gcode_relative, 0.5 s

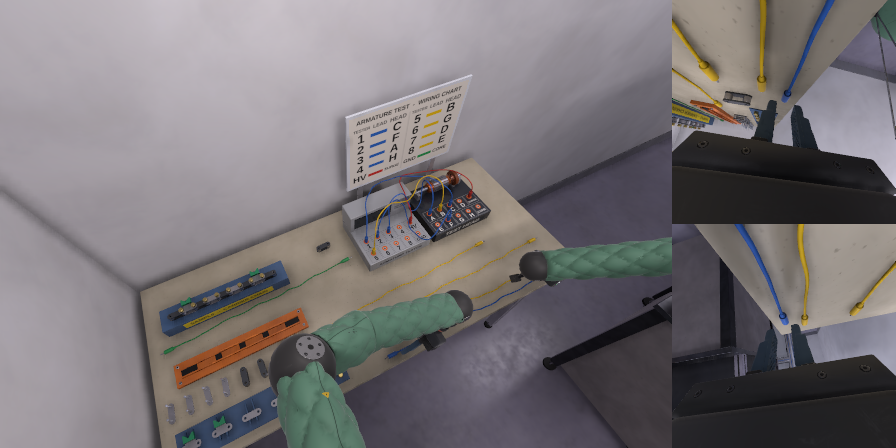R 511 -688 846, -9 -70 -71, 99 -12 0, 22. L 578 -121 844, 7 70 -71, -99 10 0, 22. Base. Camera 439 153 1867, 50 -27 -82, -53 -85 -4

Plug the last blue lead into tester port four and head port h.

T1 G91 G1 X-2.4 Y-22.0 Z-23.8 A-0.2 B-0.3 C0.5 S21.5
T2 G91 G1 X-1.5 Y21.9 Z-22.7 A0.0 B0.0 C-0.5 S21.9
